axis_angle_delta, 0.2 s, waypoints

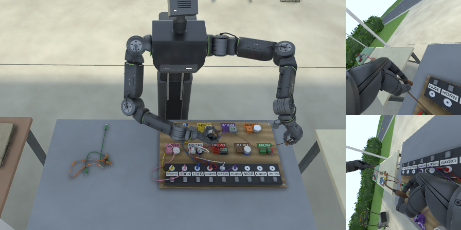R 447 185 225, -50 86 10, 66 45 -60, 3, tips 14 27 90, 16 48 92, 5 37 56, -9 35 50, -18 34 45. L 554 486 292, 2 -5 -100, -54 -84 3, 4, tips 12 -26 104, 14 -46 105, 6 -38 53, -9 -36 47, -18 -35 43. Base. Camera 1261 -97 1436, -61 4 -79, 4 100 3

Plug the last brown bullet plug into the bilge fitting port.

right position: 0.0 0.0 0.0; rotation: 0.24 -0.97 -0.08 0.1; gripper: 0.0; thumb: 0.0 0.4 -0.2; index: 0.0 -0.3 -0.1; middle: 0.0 0.0 0.0; ring: 0.0 0.0 0.0; little: 0.0 0.0 0.0
left position: 0.1 0.0 -3.7; rotation: 0.47 -0.25 0.85 5.9; gripper: 0.0; thumb: 0.1 -1.2 -0.3; index: 0.2 1.1 -0.4; middle: 0.0 0.0 0.0; ring: 0.0 0.0 0.0; little: 0.0 0.0 0.0
